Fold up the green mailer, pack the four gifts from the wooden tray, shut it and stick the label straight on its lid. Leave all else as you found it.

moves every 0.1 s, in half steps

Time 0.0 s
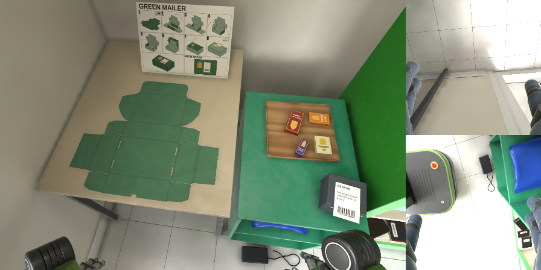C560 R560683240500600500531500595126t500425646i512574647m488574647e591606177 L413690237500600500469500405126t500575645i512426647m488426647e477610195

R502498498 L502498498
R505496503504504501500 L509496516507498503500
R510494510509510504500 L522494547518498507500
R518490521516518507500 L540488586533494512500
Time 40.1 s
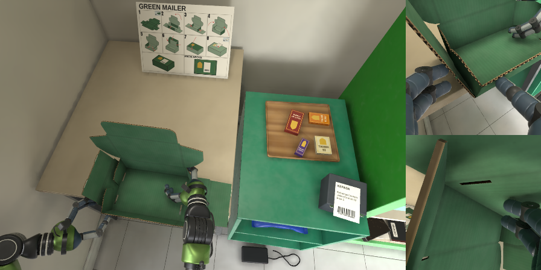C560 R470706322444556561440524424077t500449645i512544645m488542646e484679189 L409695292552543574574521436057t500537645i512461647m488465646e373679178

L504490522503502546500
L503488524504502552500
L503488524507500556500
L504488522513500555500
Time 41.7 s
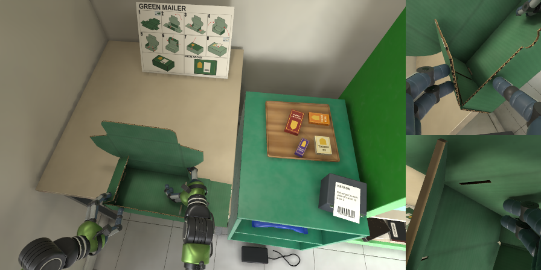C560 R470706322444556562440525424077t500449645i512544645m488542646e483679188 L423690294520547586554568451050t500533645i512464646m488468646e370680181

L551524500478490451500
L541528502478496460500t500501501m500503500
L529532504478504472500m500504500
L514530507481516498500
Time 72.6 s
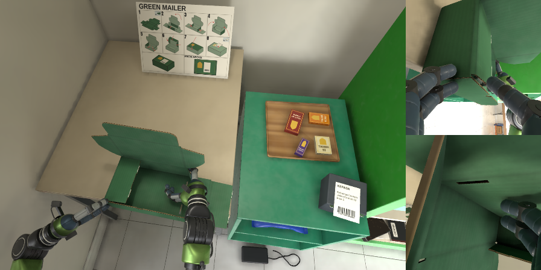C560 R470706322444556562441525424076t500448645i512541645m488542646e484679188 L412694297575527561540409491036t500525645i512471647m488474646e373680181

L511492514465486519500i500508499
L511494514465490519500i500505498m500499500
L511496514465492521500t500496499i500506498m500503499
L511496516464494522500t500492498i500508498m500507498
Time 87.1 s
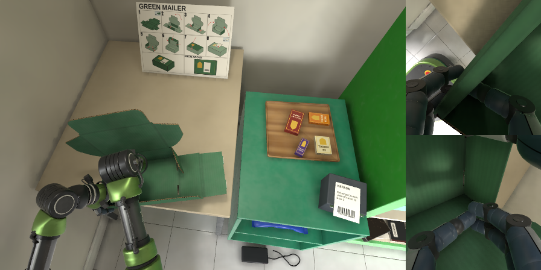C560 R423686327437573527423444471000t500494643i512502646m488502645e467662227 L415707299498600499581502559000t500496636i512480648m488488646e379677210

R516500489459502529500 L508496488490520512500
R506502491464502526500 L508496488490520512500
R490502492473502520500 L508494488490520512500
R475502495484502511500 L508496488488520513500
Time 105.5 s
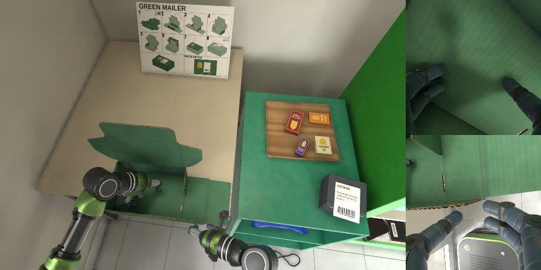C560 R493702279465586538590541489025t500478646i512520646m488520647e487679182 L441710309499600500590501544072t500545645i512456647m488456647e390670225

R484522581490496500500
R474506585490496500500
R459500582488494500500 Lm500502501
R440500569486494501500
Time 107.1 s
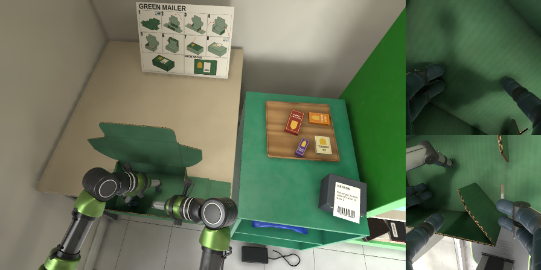C560 R468694293462590519591541489068t500454644i512537646m488540647e488676200 L441710309499600500590500544072t500545645i512456646m488456646e390671224

R517428505516508497500t500504501m500499500
R509456502510504498500t500507501m500498500
R505480503 Lm500502501
Rt500504501
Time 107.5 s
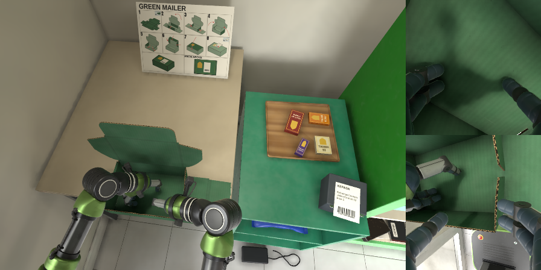C560 R470686293463590525591540489062t500459645i512537646m488539647e488676200 L441710309499600500590500544072t500545645i512456646m488456646e390670224

hold
Li500505501
Lm500502502
hold
hold
R500502502 Lt500501501i500505501
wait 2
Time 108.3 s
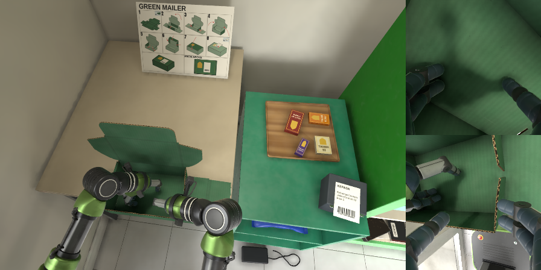C560 R470686293463589525591540489060t500461646i512537646m488539647e488676200 L441710309499600500590501544072t500545646i512456647m488456647e390670225

R519504484515494493500
R540508465531486484500 Lm500503501
R567512440552476473500
R585514424565470467500
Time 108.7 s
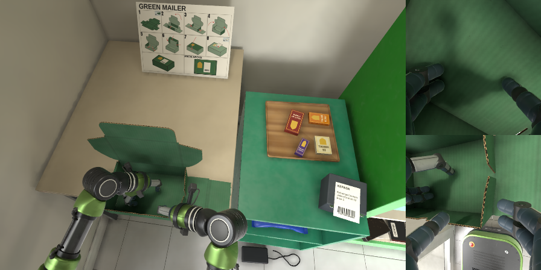C560 R476687289468588536594535501060t500461646i512537646m488539647e488678193 L441710309499600500590501544072t500545646i512456647m488456647e390670224

R595518416574468463500
R595526416578468464500
R578556431581478478500
R555590450584488493500
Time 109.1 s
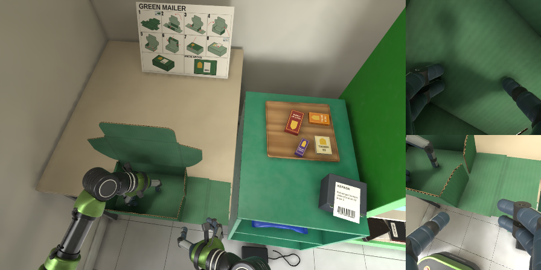C560 R491691276474570567596510527060t500461646i512538646m488539647e482680173 L441710309499600500590501544072t500545646i512456647m488456647e390670224

R531626471584500514500
R514644489583508526500
R504644507578516531500
R498630523569524529500 Lt500501500i500505500
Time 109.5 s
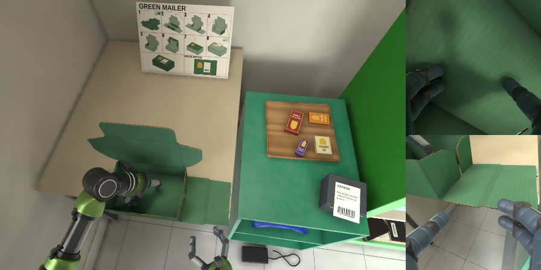C560 R495712274469528591595508530060t500461646i512538646m488539647e474679164 L441710309499600500590500544072t500545646i512456647m488456647e390670224

R498588541551534520500
R496550554531540512500
R496514560516546507500 Lt500501500
R495496556509548502500
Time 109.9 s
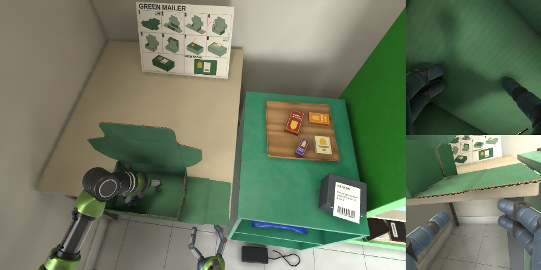C560 R495722282488502599599512512060t500461646i512538646m488539647e478680167 L441710309499600500590501544072t500545646i512456647m488456647e390670224

R495478538505544493500
R496462521504536481500
R497454507505524464500 Lm500502501
R498452502507512452500
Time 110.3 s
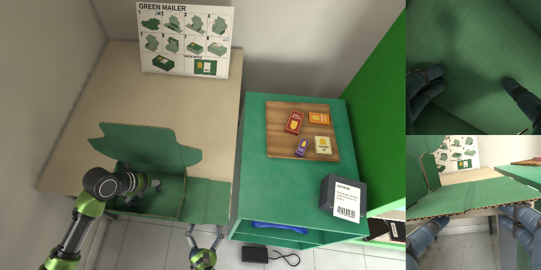C560 R495717287510499599599504490060t500461646i512538646m488539647e476679160 L441710309499600500590501544072t500546645i512456646m488456647e390670225

R498456502507502444500
R497456507507498442500
R494458509506498440500
R490458510506496440500
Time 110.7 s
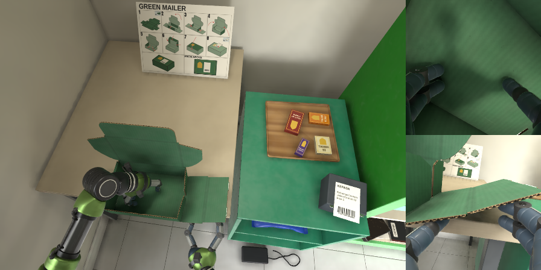C560 R495710287509491599595472489060t500461646i512538646m488539647e475678156 L441710309499600500590501544072t500545645i512456646m488456646e390670224

R486460513504496440500
R484462513502496440500
R480462514500496441500 Lt500500501
R478464515498496439500
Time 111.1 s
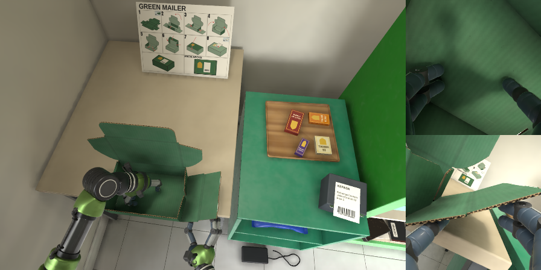C560 R492703289503487599580441490060t500461646i512538646m488539647e475678154 L441710309499600500590501544072t500545645i512456646m488456646e390670224

R474466513498494439500
R472470514498494439500
R469472510498492441500t500499500 Li500505501
R467474509496490442500t500499500
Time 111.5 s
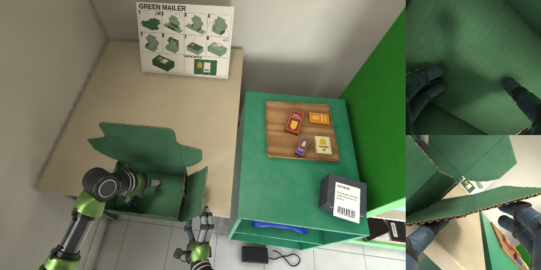C560 R488698290496488599559419492060t500461646i512538646m488539647e476677152 L441710309500600500590500544072t500545646i512456646m488456646e390670224

R465478507496490442500t500499499
R463482507494490442500t500495499i500505501m500504500 Lt500500499
R463486507493494442500t500490499i500510500m500507500
R465488507489498445500t500489500i500511500
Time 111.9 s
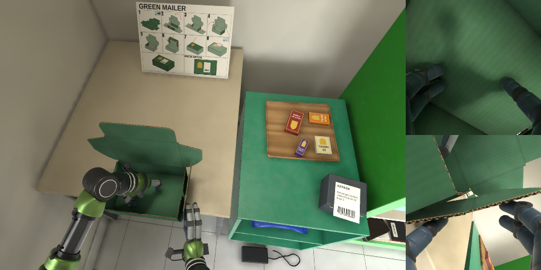C560 R482694291486494599525403497066t500458645i512541647m488541647e478677151 L441710309499600500590501544072t500545645i512456647m488456646e390670225

R469492506486506450500t500490500
R473494507483512455500i500505500 Lt500500501
R477496509482518459500
R479496508482520459500t500502500i500499500
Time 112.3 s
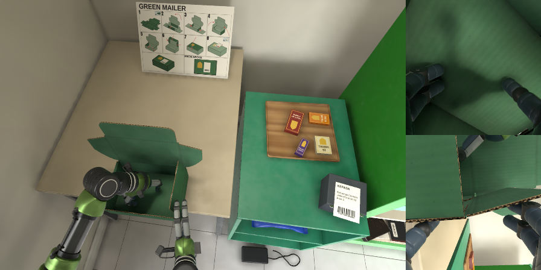C560 R477693292491506599497400506081t500449645i512549647m488545647e483677152 L441710309499600500590501544072t500545645i512456647m488456647e390670225

R482498510484512458500t500510501i500493500m500494500
R482500510485502456500t500521499i500485499m500486499
R484504511487492454500t500529496i500478498m500479497
R484508511487486454500t500529494i500475497m500478496
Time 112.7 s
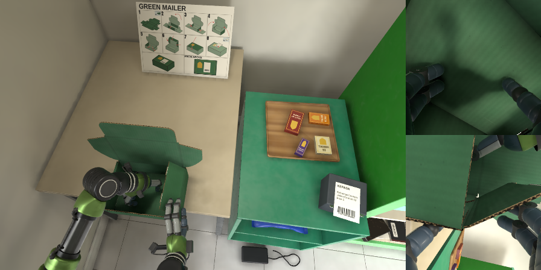C560 R474693293497515599474405514057t500464645i512542646m488534646e485678156 L441710309499600500590501544072t500545645i512456647m488456647e390670225

R484512511483480456500t500517496i500481498m500489498 Lt500500501
R484512509480476459500t500504500i500492500m500502501 Lt500500501
R482510510476474462500t500506500i500490499m500497501 Li500506500
R484512509476474464500t500504501i500493500m500498501
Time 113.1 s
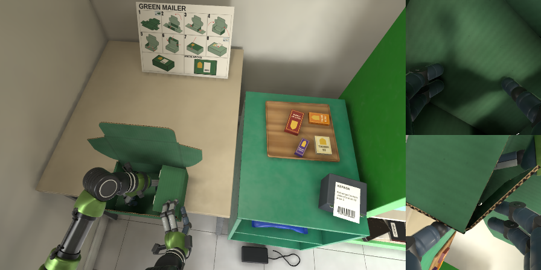C560 R473694294491526596449416518039t500472643i512531646m488525645e485679160 L441710309499600500590501544072t500544646i512455647m488455647e390670224

R484514509478476470500t500502501i500496500m500498501 Li500507500
R485514509481480475500t500500501i500498500m500502501
R485514509487486484500t500499501i500499500m500503501
Rt500498501i500501500m500503501 Lt500501500m500504501
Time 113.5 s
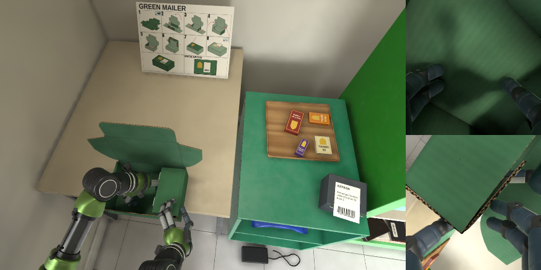C560 R472695294486538592434427520037t500472644i512529646m488524646e484679165 L441710309499600500590500544072t500545646i512456647m488455647e390670224

Rt500498501
Rm500502500
Rt500499501
hold
R491514506494496499500
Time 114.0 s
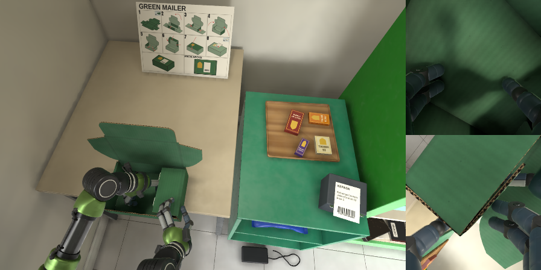C560 R472695294486539591433429520042t500469645i512530646m488526646e484679165 L441710309499600500590500544072t500545645i512457646m488456646e390670224

R493514505489492496500t500501500m500499500
R493516507480486490500t500499499i500501500m500501500
R493518507473480485500t500498499i500503500m500503500 Li500505501
R493518507467478480500t500497500
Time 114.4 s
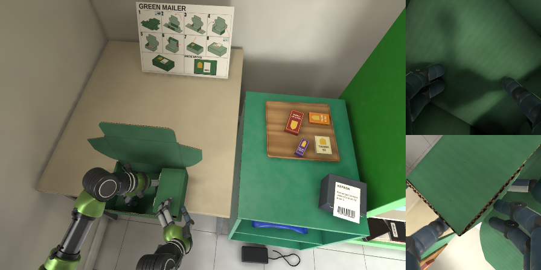C560 R471696295483547587428434521045t500468644i512534646m488527646e483680169 L441710309499600500590500544072t500545645i512457646m488456646e390670224

R495520507465476478500
R495522507465476476500t500504500i500495500m500496500 L498520498t500491500i500510500m500509500
R497524507462478475500t500505500i500492500 L498504498t500488500i500513500m500512500
R499528506460480473500 L498478498t500488500i500512500m500512500
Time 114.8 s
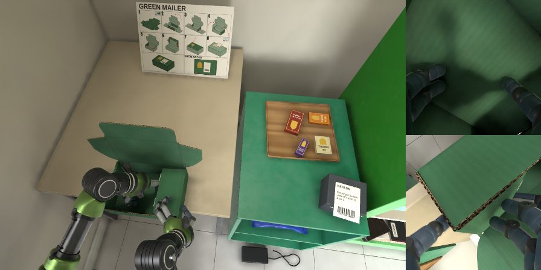C560 R471696296479562575419446522049t500468645i512543646m488526646e482680177 L441710308499600500590500544068t500545646i512460647m488459646e390671224

R499532506459480469500 L500446498t500489500i500512500m500512500
R502524508462482471500t500503500i500491500m500497500 L502418502502504498500t500488499i500512500m500512500
R503516505464482473500t500503500i500497500m500496499 L506404499507512493500t500488500i500512500m500512500
R502518510464480475500i500499500m500495499 L512418500511520485500t500487500i500511500m500512500
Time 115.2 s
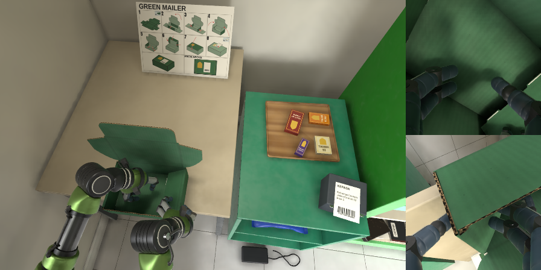C560 R471701297484580558409465523040t500472645i512532646m488525646e480679188 L441699309501600501591498542037t500529646i512475647m488474647e390670226

R502524518466478474500i500498500m500497500 L517440503516526478500t500493500i500505500m500505500
R500526522471476477500m500498500 L522464506518530476500t500495500i500504500m500504500
R500524522476478480500 L522478508519534474500t500494498i500505499m500505499
R501522516482484479500t500504500i500496500m500495500 L522484508519534474500t500484494i500513496m500513496
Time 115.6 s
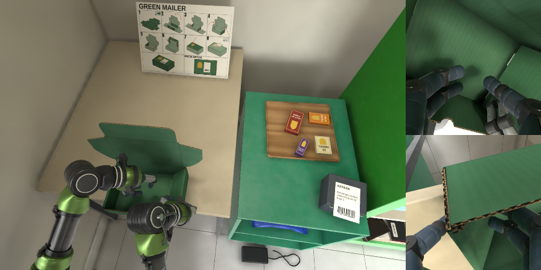C560 R472704300489590542403481515038t500472645i512531646m488525646e477677198 L445691310514598510595483526022t500520645i512482647m488481646e389670225

R502522508486490470500t500505499i500495499m500494499 L522488506519534474500t500496499i500503499m500503499
R503520504492496469500t500506499i500495499m500493499 L524490505519534474500t500503502i500497501m500498501
R502518500495498475500t500507498i500495499m500492499 L522492506519534474500
R504512499t500507498i500495499m500493499 L524492507519534474500t500505502
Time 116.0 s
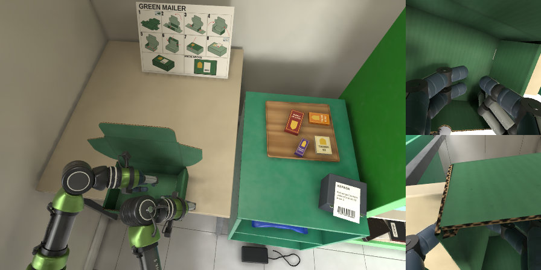C560 R472706301500593537401496512031t500476644i512526645m488521645e475675201 L449689311529594515595469507014t500516645i512485646m488485646e387671225

R505510497t500507498i500495499m500493499 L522492508519534474500
R505508497498500498500t500508498i500495499m500494499 L524492507519534474500
R507506496t500508499i500495500m500493499 L524492507519534474500
R507506496t500508498i500495499m500491498 L526494507519534474500
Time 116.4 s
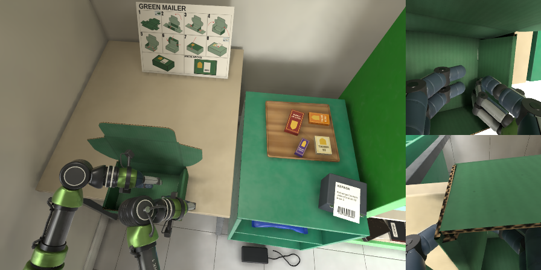C560 R473707301504593536401500512024t500479643i512522645m488519645e475675201 L453688313546587518589456485020t500519646i512482647m488483647e386670226

R509506496t500509498i500494499m500490498 L530496508519534474500
R510508498t500510497i500492498m500488497 L538498505518530476500
R510508498m500487497 L545502503513524481500
Rt500511496i500491497 L551506498508516488500
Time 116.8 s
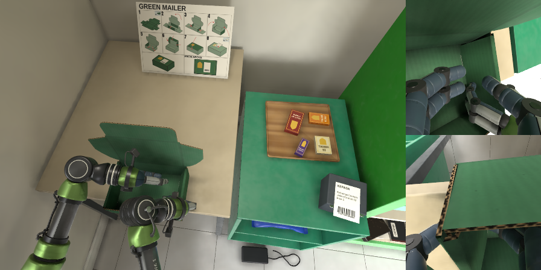C560 R474707301504593536401500512023t500480644i512522645m488518646e475675201 L459687314562576516576446462020t500519646i512482647m488483647e386668230

R505506497t500512496i500491497m500486496 L554508495505510493500
L552510494
Rt500513495i500490497m500486495 L544510493
L531506494
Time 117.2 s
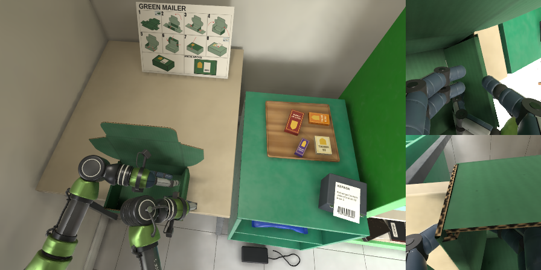C560 R474707301504593536401500512022t500481644i512521645m488518646e475676201 L468689313565574515572445458020t500519646i512482647m488483647e389667232

Rt500515495i500489497m500485495
hold
Rt500516494i500488497m500484495 L502500498
Rt500517493i500487496m500483494
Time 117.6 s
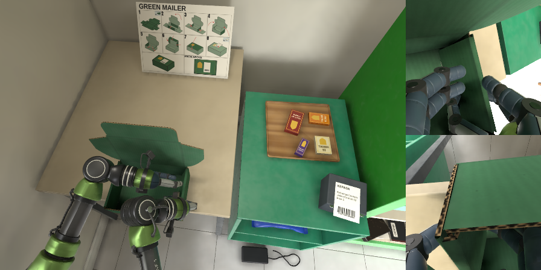C560 R474707301504593536401500512021t500481644i512521645m488518645e475676201 L470689313565574515572445458020t500519646i512482647m488483647e390667232

hold
Rt500518492i500486495m500482493
hold
Rt500519492i500485495m500481493 L492504502
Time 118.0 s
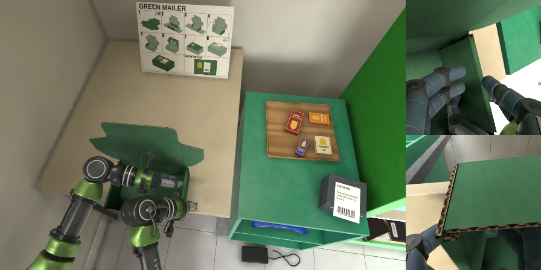C560 R474707301504593536401500512020t500481643i512520645m488517645e475676201 L470689313565574515572445458020t500519646i512482647m488483647e390667232

Rt500520491i500485494 L478512502
Rt500521491i500484494m500480492 L464530505
L460550504
Rt500523490i500483494m500478492 L468568502
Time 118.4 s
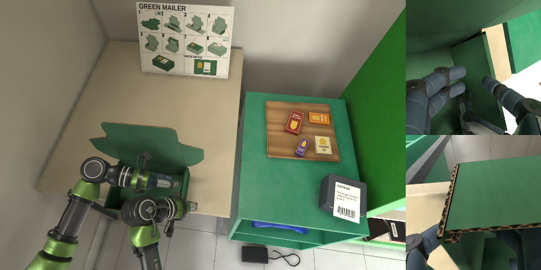C560 R474707301504593536401500512018t500482643i512518644m488516645e475676201 L467692314565574515572445458020t500519646i512482647m488483647e388667231

L480578500
Rt500522490i500484494m500479492 L492574500
Rt500519492i500488495m500482493 L498560498
R500500500501500504500t500512495i500491497m500485494 L500542498
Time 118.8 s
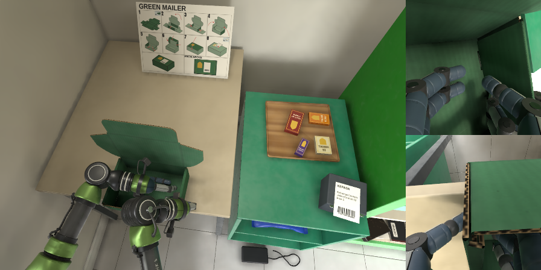C560 R474708300504593536401500512004t500490641i512511643m488510644e475676201 L463705314566574515572445458020t500519646i512482647m488483647e387668231

R500498500502500512500t500510497i500493498m500487495 L500530498
R500496502502500520500t500512495i500491497m500485494 L500524498
R502494502503500526500t500516493i500489495m500483492 L501520496m500494502
R504494501504500530500t500519491i500487494m500481491 Lm500491504
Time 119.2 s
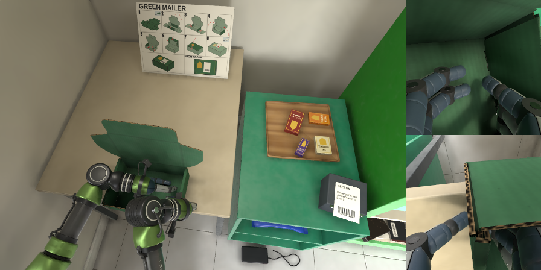C560 R474707300496593536401491512004t500489642i512510643m488509645e476676201 L463708315565574516572445457016t500519646i512482647m488490643e387667232

R506494501504500532500 Lm500488505
R508494500504500530500t500519491i500486494m500479490 Lm500486505
R508494500505500525500i500485493m500478489 Lm500484506
R510494500504500522500i500484492m500476488 Lm500482506
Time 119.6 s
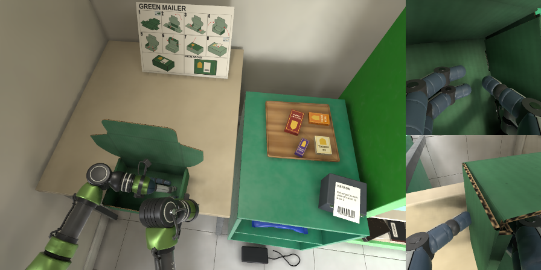C560 R475707300481590538404475511003t500491642i512511644m488511646e479676199 L463708315565574516572446458016t500519646i512482647m488491643e387667232

R510494500504500520500 Lm500480506
R512494500504502518500 Lm500478506
R512494500504502518500 Lm500477507
R510494500505502513500t500517492i500483491m500474486 Lm500475507
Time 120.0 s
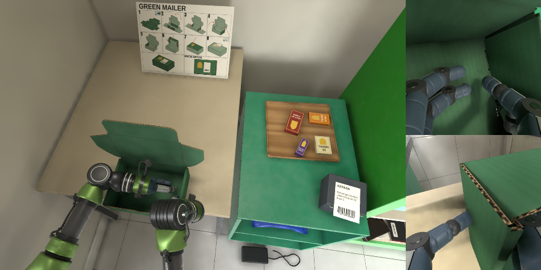C560 R476707300472587540407465511003t500491641i512511644m488512647e481677197 L463708315565574516572445458016t500519646i512482647m488491644e387667232

R508494498504502509500 Lm500473507
R504494499502500498500t500516493m500473485 Lm500471507
R502496500496500478500 Lm500469507
R498498500492500461500 Lm500467507
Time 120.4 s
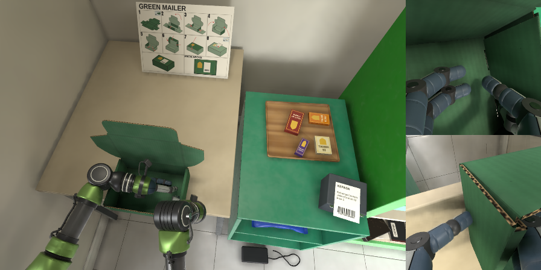C560 R476707300472587541407465510003t500491642i512511644m488512647e481677197 L464708315566574516572445458016t500519646i512482647m488490644e387667232

R496500501491500447500 Lm500466506
R496502501493502453500 Lm500464506
R500502500496502468500 Lm500463506
Lm500462506
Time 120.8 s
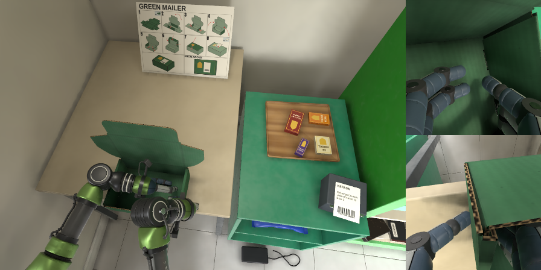C560 R476707300495593537401490512003t500490643i512511644m488510646e477676200 L464708314566574516572445457016t500519646i512482647m488489645e388667232

Lm500460505
R504502499498500498500 Lm500459505
Ri500482490m500475487 Lm500458505
Lm500457505
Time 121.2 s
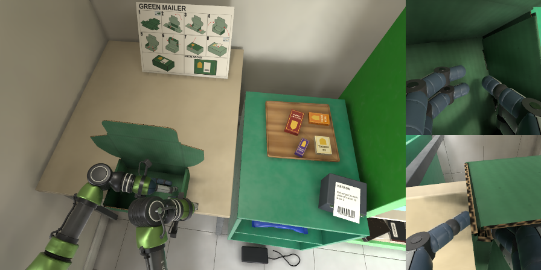C560 R476707300497593537401492511003t500490643i512511644m488510646e477676200 L464708314566574515572445458017t500519646i512482647m488488645e388667232

L497516496m500455504
L495498497m500454504
L493476497m500453504
L491442498m500455503
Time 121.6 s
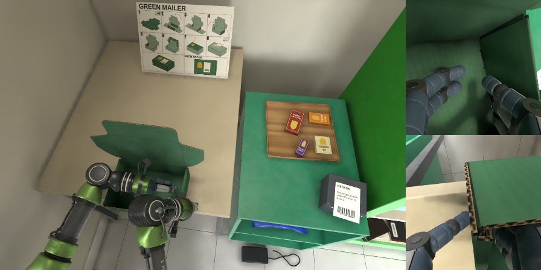C560 R476707301497593536401492511003t500490643i512511644m488510646e477676201 L464706314566574515572445458022t500519646i512482647m488478648e387667232

L496416499
L508402498m500476499
L524406499m500515500
L542444498m500533499
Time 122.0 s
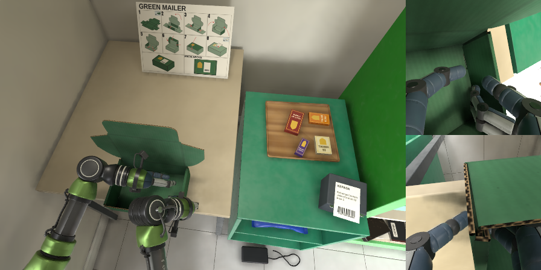C560 R476707301497593536401493512003t500490643i512510643m488510646e477676201 L465691314565574515572445458035t500519646i512482647m488452650e388668231

L553484500m500535498
R500504498499500496500 L545512499m500523497
R498506498498500492500t500517492i500482490m500476487 L526520499
R496508499500500488500 L510522498
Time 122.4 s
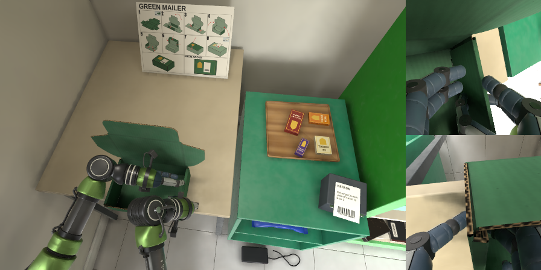C560 R476707301500593536401495512003t500490643i512510643m488509645e476676201 L472692314565574515572445458021t500519646i512482647m488480647e391666233

R496510499499500486500 L502520498m500502499
R496512499497500486500 L500520498
R498514498498500488500 L498520498
R498516498498500488500 L498522498
